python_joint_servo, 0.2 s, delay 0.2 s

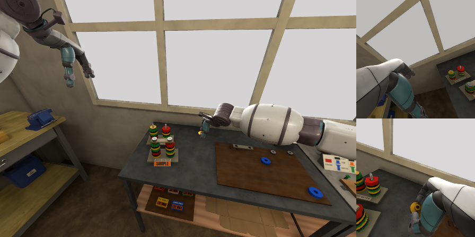R joints 101 40 -94 96 54 -54 78, 818 -71 168, 2 29 -96, 100 -7 -1, 19, tips 24 30 134, 25 84 136, 9 56 79. L joints 93 63 -36 102 66 -104 34, 669 461 529, 0 0 -100, -99 -17 0, 119, tips 22 14 152, 30 -130 154, 6 -130 154. Torso joints 523. Base. Camera 172 9 661, 85 9 -52, 10 -99 0
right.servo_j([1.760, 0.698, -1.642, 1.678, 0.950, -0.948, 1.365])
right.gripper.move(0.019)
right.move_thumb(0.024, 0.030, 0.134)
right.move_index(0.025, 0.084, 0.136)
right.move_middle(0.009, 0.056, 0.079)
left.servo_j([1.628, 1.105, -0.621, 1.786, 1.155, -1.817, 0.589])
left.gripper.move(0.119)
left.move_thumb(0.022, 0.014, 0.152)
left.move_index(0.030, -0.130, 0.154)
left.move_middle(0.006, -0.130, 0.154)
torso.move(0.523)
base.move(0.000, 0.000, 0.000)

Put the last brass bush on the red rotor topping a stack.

right.servo_j([1.786, 0.498, -1.626, 1.497, 0.991, -0.959, 1.335])
right.gripper.move(0.004)
right.move_thumb(0.025, 0.049, 0.125)
right.move_index(0.029, 0.065, 0.127)
right.move_middle(0.009, 0.055, 0.079)
left.servo_j([1.627, 1.105, -0.620, 1.786, 1.156, -1.815, 0.589])
